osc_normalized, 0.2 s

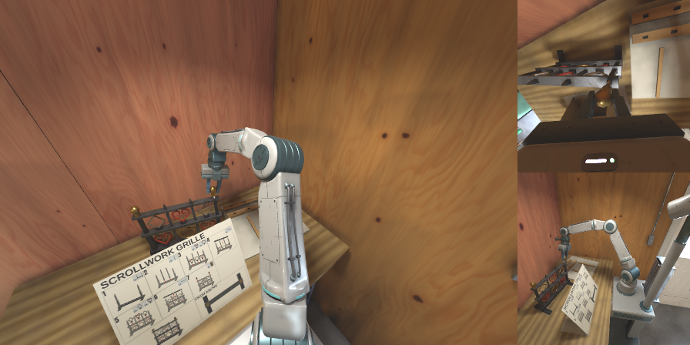R 613 -81 310, 4 23 -97, -22 -95 -24, 31. Base. Camera -3 99 790, 69 -48 -54, -57 -82 0

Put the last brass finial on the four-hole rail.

[0.030, -0.012, -0.024, -0.006, -0.005, 0.003, 0.61, 0.000, 0.000, 0.000]
